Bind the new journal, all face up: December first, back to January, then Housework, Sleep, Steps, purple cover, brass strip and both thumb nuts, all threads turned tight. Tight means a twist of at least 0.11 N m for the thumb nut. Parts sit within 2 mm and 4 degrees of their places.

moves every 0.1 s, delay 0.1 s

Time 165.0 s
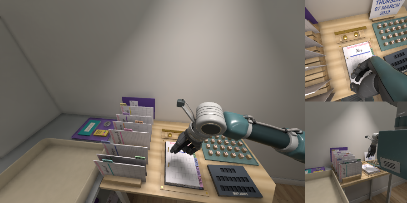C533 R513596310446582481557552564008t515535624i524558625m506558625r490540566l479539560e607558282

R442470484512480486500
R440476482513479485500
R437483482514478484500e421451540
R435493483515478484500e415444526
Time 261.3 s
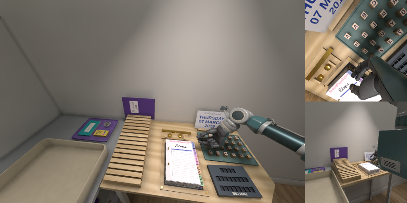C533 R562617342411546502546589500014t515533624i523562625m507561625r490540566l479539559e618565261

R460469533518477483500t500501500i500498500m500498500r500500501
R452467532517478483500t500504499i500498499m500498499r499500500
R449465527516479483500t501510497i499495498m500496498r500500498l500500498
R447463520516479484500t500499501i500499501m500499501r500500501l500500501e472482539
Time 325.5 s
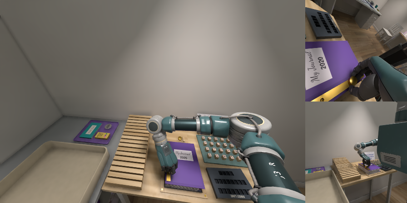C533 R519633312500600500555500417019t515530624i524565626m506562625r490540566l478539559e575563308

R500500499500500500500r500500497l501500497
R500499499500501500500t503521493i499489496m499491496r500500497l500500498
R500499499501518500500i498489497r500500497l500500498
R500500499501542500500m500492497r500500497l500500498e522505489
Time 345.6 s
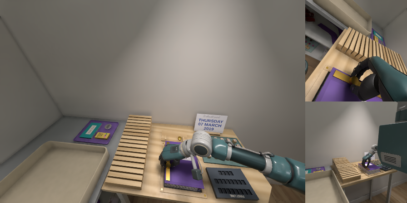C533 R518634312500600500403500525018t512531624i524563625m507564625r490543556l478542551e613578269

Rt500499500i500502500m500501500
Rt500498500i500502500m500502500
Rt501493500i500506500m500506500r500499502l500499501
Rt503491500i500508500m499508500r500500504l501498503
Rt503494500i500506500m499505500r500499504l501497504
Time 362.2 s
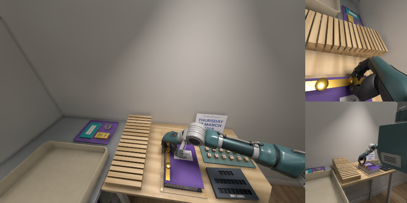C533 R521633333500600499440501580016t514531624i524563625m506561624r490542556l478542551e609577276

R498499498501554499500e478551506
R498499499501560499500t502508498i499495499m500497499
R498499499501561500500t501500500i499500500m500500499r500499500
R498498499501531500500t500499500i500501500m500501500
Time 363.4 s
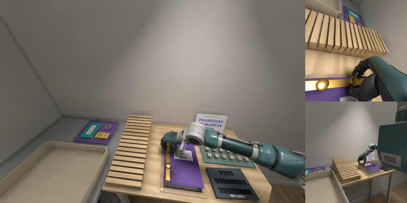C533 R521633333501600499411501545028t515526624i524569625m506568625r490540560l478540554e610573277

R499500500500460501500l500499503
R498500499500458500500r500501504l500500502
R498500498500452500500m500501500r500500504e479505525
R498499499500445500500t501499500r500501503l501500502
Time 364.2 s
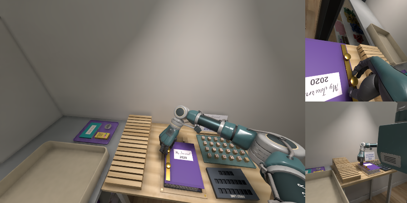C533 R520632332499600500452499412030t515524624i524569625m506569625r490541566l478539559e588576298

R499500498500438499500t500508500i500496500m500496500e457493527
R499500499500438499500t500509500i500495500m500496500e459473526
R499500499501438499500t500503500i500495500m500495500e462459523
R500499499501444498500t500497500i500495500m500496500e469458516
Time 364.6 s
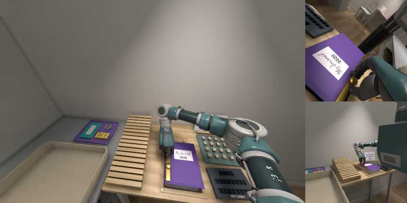C533 R520633332499600499528500404020t516530624i524565626m506564625r490541566l478539559e572566308

R501499499500466498500t499500500i500498500m500501500
R501499500500487499500t500511498i499496499m500498499r500500499l500500499
Rt501519495i498492497m500494497r500500497l501500497
Rt503522493i498490496m500491496
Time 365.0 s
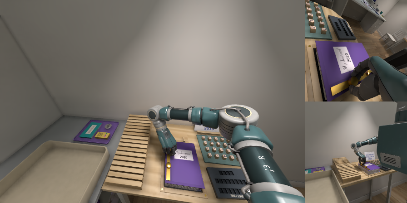C533 R521632332500600499556499417018t514530624i523563626m506563625r490541565l479539558e568560311

R500499499501506499500t503519494r500500497l501501497
R500499498501528500500t503520493r500500497
R500499498500550500500l500500498e519505493
R500499498500560500500t503516495i499492498m499494498r499500497l500500498
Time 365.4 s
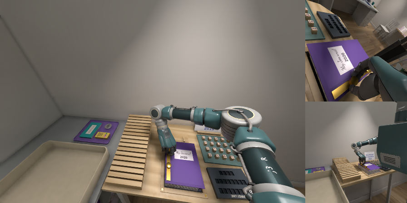C533 R521633332500600500522500403017t514531624i523563625m507563624r491541561l479540555e572562309

R500499498500561500500t504519493i499491497m499493497l500500498e537504482
R500499498500562500500t504520493m499492497r500501497l500501498
R499499499500562500500l500501498e543502473
R499499499501562501500r500501498e544496469
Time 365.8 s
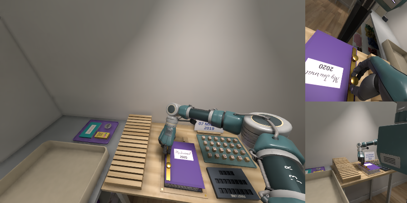C533 R521633332501600499438500421017t514531624i524563625m505563624r490541558l479541552e588563300

R499500499501561501500
R500499498501559501500e537491467
R499499499501555500500r500501499l500501499
R499499499501546501500
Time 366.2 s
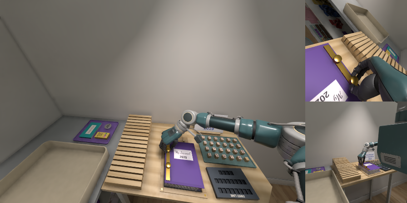C533 R521633333501600499400501503016t515532624i524563625m505562624r490542556l478542551e603559287

R499499499501536501500e510481487
R499499499501529501500t502514496i499492498m500495498r499501499
R498499499500528500500t502512496i499493498
R498499498500528500500t502514496i498492498e503495495
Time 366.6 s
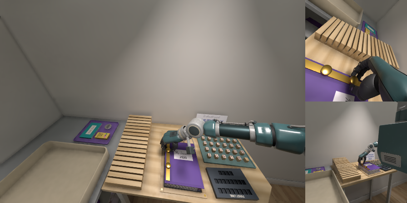C533 R521633333500600499409501540017t515531624i524563625m505562624r490543556l478542551e606551283

R498499498500528500500t502513496i498493498e508511492
R498499499500529500500t502514496e509524492
R498499499500530500500t503517495i499492498m500494498e507530494
R498499499500533500500t503520493i499490497m500493497
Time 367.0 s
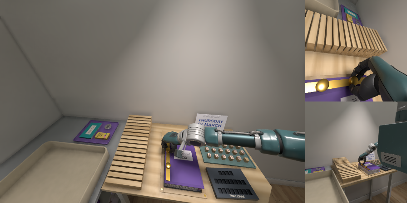C533 R521633332500600499432501574017t515531624i524563625m505562624r490543556l478542551e608558281

R499499499501544500500
R499499500501554499500t502514496i499493498m500495498e483541516
R498499500501560499500t501504499i499498499m500498499
R499499500501551500500t500499500i499501500m500501500
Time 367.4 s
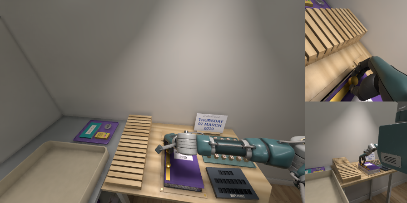C533 R521633332500600499498501600017t514530624i524563625m505563624r490543556l478542551e601573288

R499498500500508500500t500499500i500502500m500502500e496501504
R500498500499466499500t501499500i500503500m500502500
R502498498500449499500t501499500i500503500m500502500
R502500498500450499500t500498499i500504500m500503500e524477475
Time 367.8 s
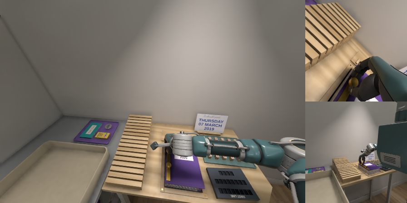C533 R521633332500600499475501597023t515527624i524566625m505565625r490543556l478542551e606571283

R500500499500454500500r500500501
R499500501500460500500t500498500m500502500r500499502l500499501
R499500500500464500500m500502500r501497503l501498505
R499499500499466500500r500498505l500499503
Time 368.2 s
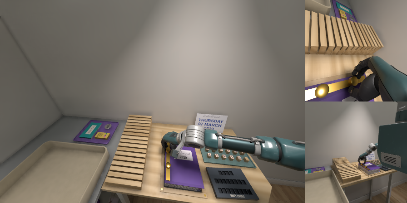C533 R521633332501600499420501561029t515525624i524569625m505568625r490541558l478541554e609563279

R499499500499466501500l501498505
R499499500500466501500m501501500l500500503
R499500499500466500500m501501501r500500502e494514507
R499500498500462500500r500500502l500500502e490526510
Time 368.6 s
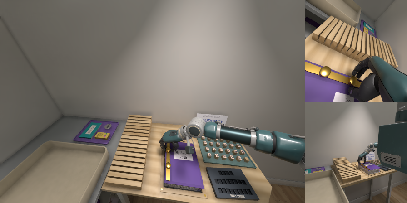C533 R521633333501600499403501522029t515525624i524569625m506569625r490540562l478540557e607564282

R499500498500453500500r500500502e482528518
R499500499500445500500r500500502
R498499499500440500500r500500502l501500501
R497499498499438500500r500500502
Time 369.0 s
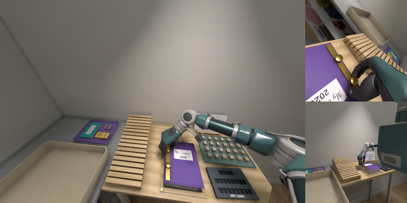C533 R520632332499600500420499440030t515525624i524569625m506570626r490540565l479540559e597573292

R498499498499438499500l501499501e454497536
R499500499500438499500t500504500i500497500m500495500e455489532
R500500499501438499500t500505500i500496500m500494500
R500500499501438499500i500496500m500494500e460483523
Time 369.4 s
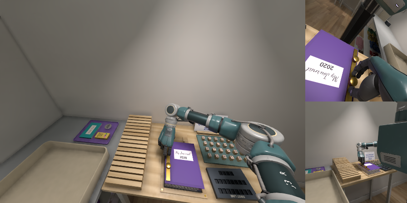C533 R520633332499600499486499401024t515527624i524566625m506566626r490540566l479539560e580571305

R499500499501438498500t500499500i500496500m500494500e462470520
R500499500501453498500i500496500e473473513
R500499500500497498500t500505499i499498500m500498499
R501500500500539499500t501514497i499494498m499495497r500501498l500500498e515504494
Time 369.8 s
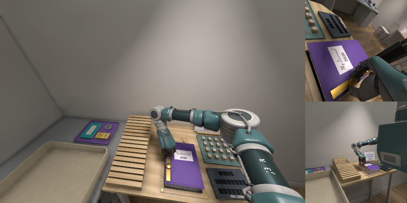C533 R521634332500600499539499408020t515528624i524564626m506561626r490540566l479539560e571564310

R502501500501559500500t502521494i498491497m499492496r500500497
R501499500501562500500t504520493i499491497m500492496r500500497l501500497
R501499499501562500500t505520493i499490497m500490496r500500497
R501499499500562500500r500500497l501501497
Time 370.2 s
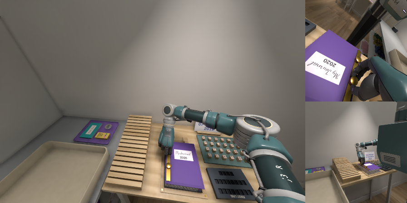C533 R521634332500600500446500416015t513531624i524563625m506560625r490540562l479539556e585567302

R501499499500563500500i498490497r500500497e545499467
R501499499501562500500t506520494r500500497l500500498
R501499498501558500500r500501497l500500498
R501499498501555500500e529489470
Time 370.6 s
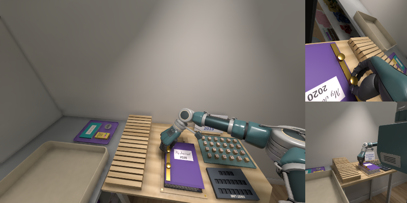C533 R521633333501600500403500476015t513532624i524563625m506560625r490540559l479540554e602566288

R500499498500547500500t506519494r500501498l500501498
R500499498501538500500
R499499498501534500500t505517494m499491496r500501498e509487489
R499499497501533500500l500501499
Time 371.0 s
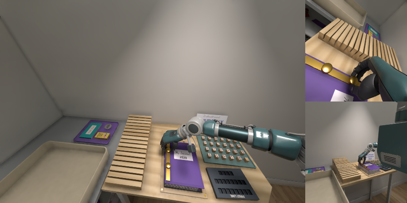C533 R521633333501600499407501536015t515532624i524564625m506560625r490541557l479541552e608560281

R498499497500533500500m500493497r499501499
R498499497500533500500r499502499
R498499497501534500500t504518494
R498499497501540500500e500553493
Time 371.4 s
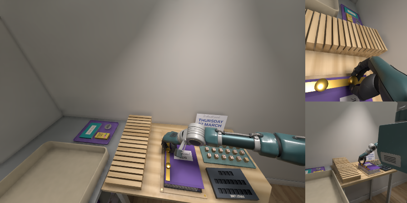C533 R521634333501600499438501579015t515531624i524563625m506560625r490543556l478541551e609561280

R498499498501549500500e491568499
R500498498501561500500t502511497i499494498m500496498
R499498499501564500500t500501500i500499500m500499500
R498498500501540499500t500499500i500501500m500501500
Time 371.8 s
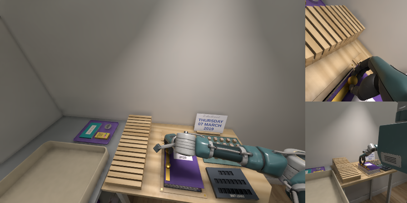C533 R521633332500600498505502600017t514530624i524564625m506560625r490543556l478541551e600583286

R498498500501493499500t500499500i500502500m500502500
R499498499501457500500t501499500i500503500m500502500e529482474
R500497499501447500500i500503500m500503500e531474472
R499498499500449500500t501496499i500505500m500507500r500499502l500499502
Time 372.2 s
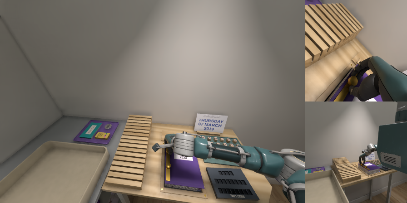C533 R521633332501600499469501595022t514528624i524567626m506563625r490543556l478541551e606578280

R498499500500454501500t501496500r500498506l501498505e514477487
R498498500500458501500i500502500r500499504l500499504
R499498500500461501500m500502500r500498506
R499498500500462501500i500499500r500499505l500500502
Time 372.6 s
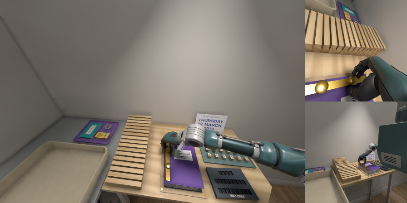C533 R521633332501600499415502553031t515524624i524570625m506569625r490541562l478540556e610571277

R499499500500462501500
R498499499500461501500r500500502
R498500498500458500500l501500502e485506518
R498500498500452500500r500500501
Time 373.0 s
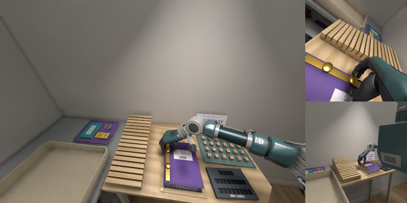C533 R521633333501600499400501506030t515524624i524569625m507569625r490540565l478540557e606571282

R498499499500447500500e472506530
R498499499500442500500l500500501
R498499499500439500500e459502536
R498500498499438500500l500499501
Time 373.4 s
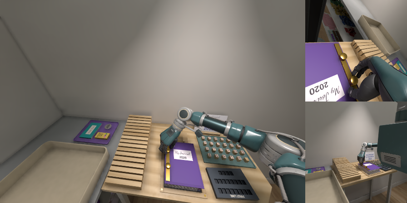C533 R520633332500600500428500431030t515524624i524569625m507569625r490540566l478540559e592573296

R499500498500438499500t500504500i500496500m500497500e455498531
R499500498500438499500t500505500i500495500m500496500e459493525
R499500499500438499500t500505500i500495500m500496500e460481523
R499500499501438499500t500505500i500495500m500496500e462466521
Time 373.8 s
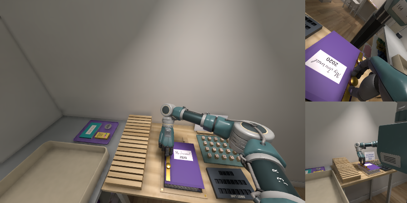C533 R520633332499600499520499402021t515528625i524564626m506565625r490540566l478539560e575570307

R500499499501446498500t500499500i500496500m500496500e470463515
R501499499500468498500t500501499i500498499m500498500
R501499500500489499500t500510497i499496498m500498499r500500499l501500499
Rt501519494i498492497m499495497r500500497l501501497
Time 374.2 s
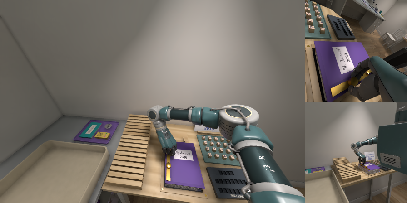C533 R521632332500600499556499417018t515529624i524562625m506563625r490540565l479539559e568560311

Rt502517495i499493498
R499499499501507500500t503518495i499492498m500494497r500500497l501500497
R499499498501530500500t503519494i499491497m500493497r500500497l501500498e511505496
R500499498500551500500t503515496i498492498m500494498l501500498
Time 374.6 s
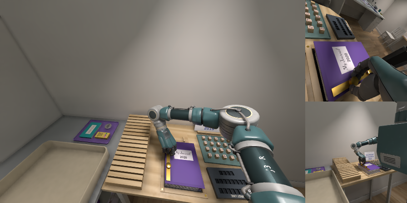C533 R521633332500600500540500409017t514531624i524562625m506563624r490540562l479539556e570561310

R500499499500560500500r500500497l500500498e531507486
R500499499500562500500t503518494i498491497m500493497l500500498
R500500499500562500500t504520494i498490497m500492497r500501497l500500498e540502478
R500500499501562500500t504520493l500501498
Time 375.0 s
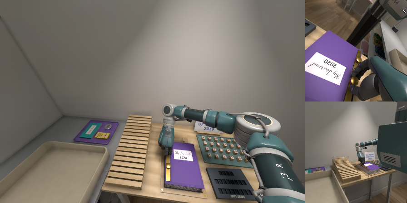C533 R521634332501600499456500410017t514531624i524562625m506563625r490540559l479540553e584564303

R500499499501562500500r500501498e545496468
R500499499501561501500i498489496m500491496r500501498l500501499
R500499500501559501500
R500499500501555501500
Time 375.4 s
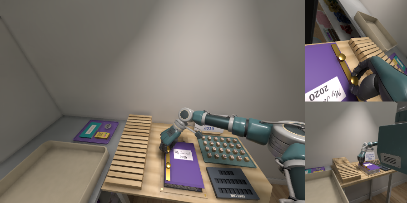C533 R521632332501600499403501477017t515532624i524563625m506563625r490542557l478541552e601561289

R499499500501545501500t503518494i498488496r499501499l500501499
R499499500501535501500e508474489
R499499500501530500500
R499499500501529499500t502516495i498489497m499493497r500501500e503480495
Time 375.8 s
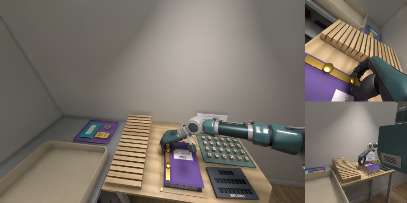C533 R521633332500600499405501532017t516532624i524563625m507563624r489542556l478542551e606552284

R499499499501529500500t502519494i498488497m499492497e507500492
R499499499501529500500t501516495i499490497m499494498e509516491
R499499499500530500500t501513496i499491497m500495498e508527492
R499499500500531500500
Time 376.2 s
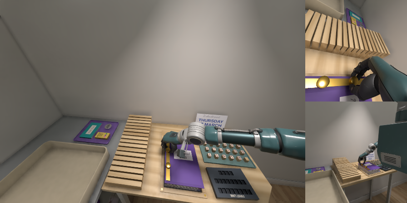C533 R521633332500600499427501568017t515531624i524563625m506563625r490543556l478542551e608558281

R499499500501537500500
R500499500501547499500e492543506
R500499500501556500500t501507498i499495499m500497499
R500499500501561500500t500501500i500499500m500499500
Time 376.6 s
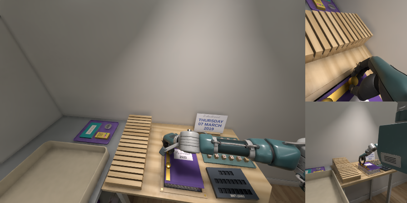C533 R521633332500600499483501599017t515531624i524563625m506563625r490543556l478542551e604573284

R499498500501540499500t500499500i500501500m500501500
R499499500500493499500i500502500m500502500e504494497
R500499499500457499500t501500500i500503500m500503500
R502499498500448500500t500500499i500503500m500503500e530480469
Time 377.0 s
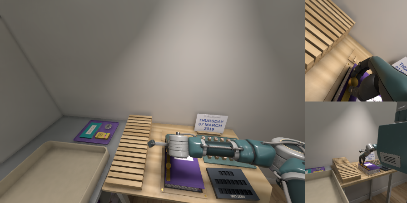C533 R521633332501600499488501599023t515527625i524565625m506565625r490543556l478542551e604573285

R500499499499450500500t500497499i500504500m500504500r500499502l500499501e522478477
R498500499499455500500t500497500i499503500r500500504l501498505
R498499499500460501500i499502500r500499504l501499504
R499499499500464501500m500501501r500498506l501498504
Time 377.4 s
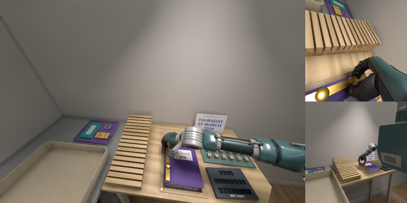C533 R521633332501600499426501567029t515525624i524569625m506568625r490542560l478540555e609566279

R499499500500465501500r500498505l501498503
R499499500500465501500m500501500r500499504l501499503
R499499500500465500500
R498499499500464500500r500500502l500500501e492512510
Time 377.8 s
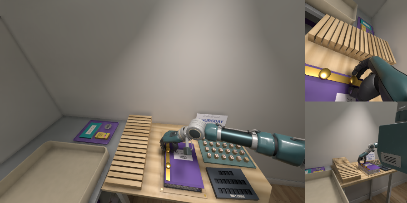C533 R521633333501600499403501523030t515524624i524569626m506569625r490540565l479539558e608564281

R498500499500458500500l500500501
R499500499500451500500
R498500499500446500500l500501501
R498500498499442500500e463506534
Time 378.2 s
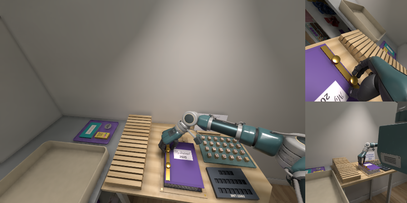C533 R520632333500600500407500462030t515524624i524569626m506570625r490540566l479539559e599570290

R498499498499439500500
R498499499500438500500e455499533
R499501498500438499500t500505500i500495500m500495500
R500500499500438498500e458495524
